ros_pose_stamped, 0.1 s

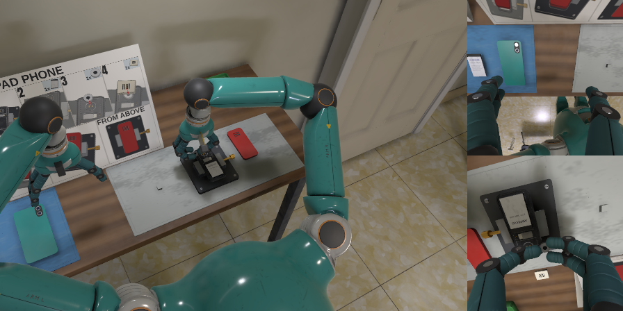R 472 -51 52, 0 1 -100, 10 100 1, 6, tips 0 -14 129, 12 9 131, -12 9 131. L 417 278 158, 0 0 -100, 0 -100 0, 126, tips 0 75 145, 12 -74 147, -12 -74 147. Base. Camera -165 240 1001, 50 -33 -80, -42 -90 10
right_pose: {position: {x: 0.4716, y: -0.0509, z: 0.0522}, orientation: {x: 0.048, y: 0.999, z: 0.005, w: 0.001}}
right_gripper: {position: 0.0059}
right_thumb: {thumb_x: 0.0000, thumb_y: -0.0140, thumb_z: 0.1293}
right_index: {index_x: 0.0115, index_y: 0.0092, index_z: 0.1310}
right_middle: {middle_x: -0.0115, middle_y: 0.0088, middle_z: 0.1307}
left_pose: {position: {x: 0.4169, y: 0.2776, z: 0.1584}, orientation: {x: 1.000, y: 0.000, z: 0.000, w: 0.000}}
left_gripper: {position: 0.1261}
left_thumb: {thumb_x: 0.0000, thumb_y: 0.0751, thumb_z: 0.1454}
left_index: {index_x: 0.0115, index_y: -0.0740, index_z: 0.1466}
left_middle: {middle_x: -0.0115, middle_y: -0.0740, middle_z: 0.1466}
base: {forward: 0.0000, left: 0.0000, turn_left: 0.000}

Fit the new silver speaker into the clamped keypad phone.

right_pose: {position: {x: 0.4772, y: -0.0787, z: 0.0482}, orientation: {x: -0.018, y: 1.000, z: 0.005, w: 0.001}}
right_gripper: {position: 0.0000}
right_thumb: {thumb_x: 0.0000, thumb_y: -0.0109, thumb_z: 0.1274}
right_index: {index_x: 0.0115, index_y: 0.0062, index_z: 0.1295}
right_middle: {middle_x: -0.0115, middle_y: 0.0071, middle_z: 0.1294}
left_pose: {position: {x: 0.4168, y: 0.2775, z: 0.1582}, orientation: {x: 1.000, y: 0.000, z: 0.000, w: 0.000}}
